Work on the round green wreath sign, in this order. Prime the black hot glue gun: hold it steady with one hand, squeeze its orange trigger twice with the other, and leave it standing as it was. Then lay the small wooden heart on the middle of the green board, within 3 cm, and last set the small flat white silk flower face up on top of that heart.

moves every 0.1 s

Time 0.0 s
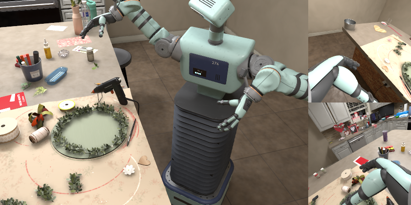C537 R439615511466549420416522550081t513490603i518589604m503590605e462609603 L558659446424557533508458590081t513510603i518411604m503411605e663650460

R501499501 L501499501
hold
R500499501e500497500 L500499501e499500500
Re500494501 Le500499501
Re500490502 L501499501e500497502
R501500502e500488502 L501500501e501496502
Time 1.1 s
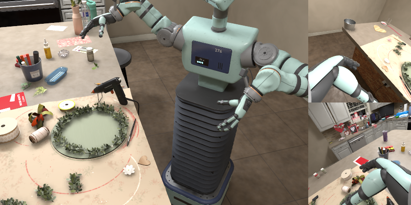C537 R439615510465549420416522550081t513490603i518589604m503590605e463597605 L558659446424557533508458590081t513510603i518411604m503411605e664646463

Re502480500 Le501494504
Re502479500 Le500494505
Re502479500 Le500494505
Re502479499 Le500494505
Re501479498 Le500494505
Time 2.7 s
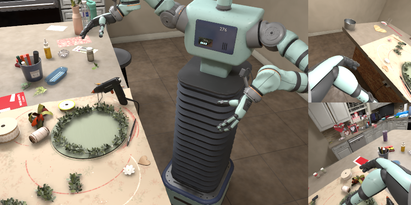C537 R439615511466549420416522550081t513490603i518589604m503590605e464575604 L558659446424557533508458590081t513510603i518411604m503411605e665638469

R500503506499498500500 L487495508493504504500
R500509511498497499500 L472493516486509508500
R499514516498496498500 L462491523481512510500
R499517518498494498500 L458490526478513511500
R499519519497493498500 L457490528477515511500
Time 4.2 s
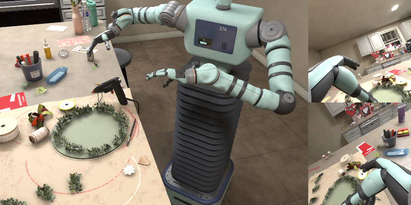C537 R439646537499539408408535516081t513490603i518589604m503590605e469644643 L501650486424561522565568534081t513510603i518411604m503410605e618658464

R503521517497494498500 L476496530476516505500
R504522516497495498500 L477496530475516505500
R505523514497495498500 L478497530475516504500
R507524512497495497500 L479499529476516504500
R508524511497495497500 L480499529476516504500
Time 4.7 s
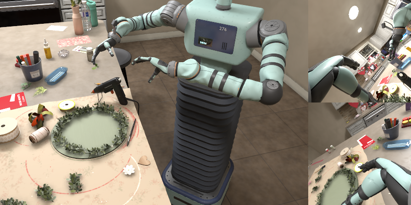C537 R441659545510534406408540505081t513490603i518589604m503590605e485655651 L487649502425564515561576478081t513510603i518411604m503410605e601644461

R509524510496495498500 L482500529476516503500
R510525509496496498500 L483500528476517503500
R510524507497497497500 L484501527476517503500
R511523504497497497500 L485502527476516503500
R511521503497498498500 L486506524476517503500
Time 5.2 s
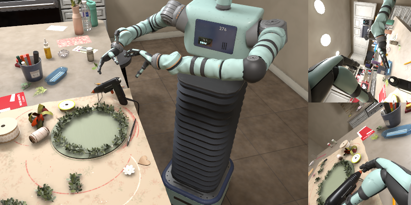C537 R446674549518526405410544495081t513490603i518589604m503590605e497660655 L476651518425565508541557429081t513510603i518411604m503411605e582622465

R511518502498499498500 L488509520477517502500
R510516501498499499500 L490512515478515502500
R509514500498499499500 L493513511480513502500
R508511500499499498500 L495511508484511501500
R507507499499499499500 L497508506488508500500
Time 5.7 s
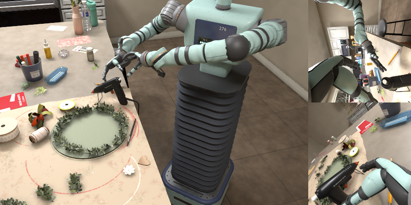C537 R450683550521522405412547492081t513490603i518589604m503590605e503662655 L470658525424565504516524404081t513510603i518411604m503411605e569609476

R505503500 L499504504494504500500
hold
L502498501500500500500
L502498500
hold
hold
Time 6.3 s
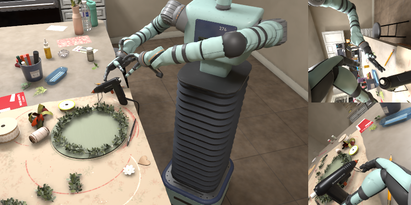C537 R451684550521521405412547491081t513490603i518589604m503590605e504663655 L469660526425566503513519403081t513510603i518411604m503411605e568608478

L502498501
R502497500 L503497501
hold
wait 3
Ri499500500m500490501
Ri497500500m500463490
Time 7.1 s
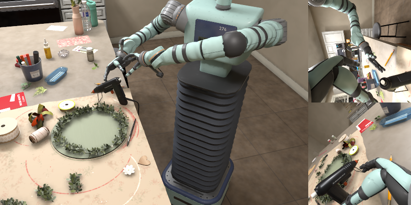C537 R451684550521521405412547491081t513490603i518589604m503588606e504663655 L470659526425566503513519403081t513510603i518411604m503411605e568607478

Ri496500500m501450470
Ri496500500m502462462
Rm502483470
hold
Rm500498494
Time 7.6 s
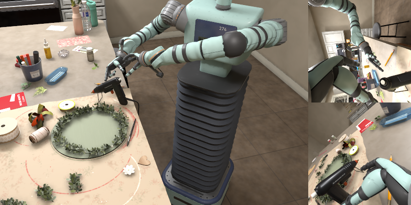C537 R451684550521521405412547491061t513489603i513588604m505537567e504663655 L470659526425566503513519403081t513510603i518411604m503410605e568607478

Rm500499496
R502500497t500504501i500496501 L499503501t500495501i500505501m500505500
R505503490500501500500 L494512502t500490501i500510501m500511500
R506505484t500505501 L488521502499499501500t500489501i500512501m500512500
R506505482500501500500t500506501i500499500m500500499 L484526501499498501500t500488500i500511500m500512500
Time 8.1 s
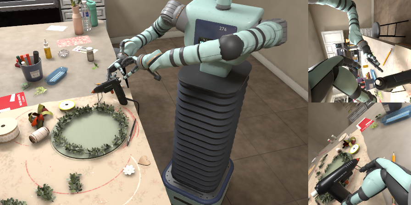C537 R453685546520521404412547492053t513494604i513581606m505536563e504668652 L466665526424565502513519403069t513502605i518421606m503420605e565613480

R506506483500501500500t500501500i500503499 L482525501500498500500t500492501i500504501m500502500
R506506484500501500500t500503501i500502500 L483521501t500499500i500499500m500501500
R505504488500501500500t500499500i500505499 L486517501t500499500i500499500m500501500
R504500495 L490512501t500485499i500509500m500506500
L494507501t500501500i500499500m500501500
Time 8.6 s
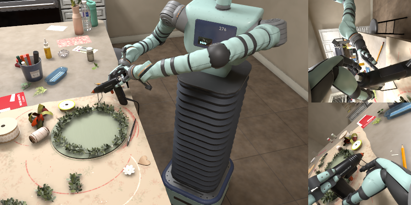C537 R455689538519521404412547493051t513496605i513583606m505536562e506676645 L457677526424565501515519403054t513493605i518426606m503426605e558624489

L498502501t500501500i500502500m500502500
R501498500 Li500499499
hold
hold
R502499497 Lt500497500i500503500m500505500
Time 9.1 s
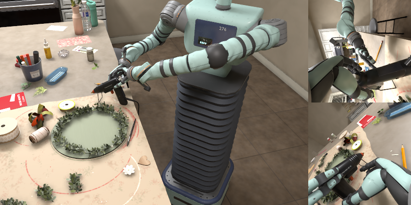C537 R455689538519521404412547493052t513495605i513584606m505536562e506676645 L456678526424565501515519403053t513493605i518428605m504428605e558625491

R503500494 Li500505500
R503501492 Li500505500m500505500
R503501492 Lt500497500i500505500m500505500
R503500492 Li500505500m500505500
R503500491 Lt500497500i500505500m500505500
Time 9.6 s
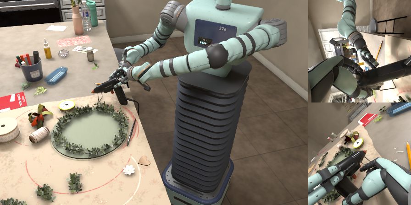C537 R456690534519521404412547493052t513495605i513584606m505536562e505679641 L456678526424565501515519403042t513490605i518435605m504435605e558625491

R502500491 Lt500496500i500505500m500505500
R502500492 Lt500496500i500505500m500505500
R503500492 Lt500495500i500505500m500505500
R503500492 Lt500495500i500505500m500505500
R503500492 Lt500494500i500505500m500505500
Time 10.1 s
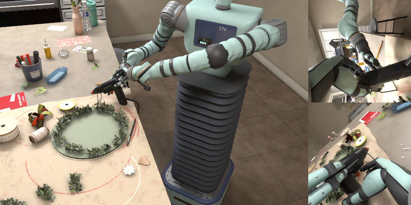C537 R456691529519521404412547493052t513495605i513584606m505536562e505682637 L456678526424565501515519403029t513484605i518442605m504443605e558625491

R503500494 Lt500499500i500505500m500505500
Lt500494499i500502499m500502499
Lt501486497i500506498m500503498
Lt502478494i499510496m500505497
Lt502477493i499512496m500507497
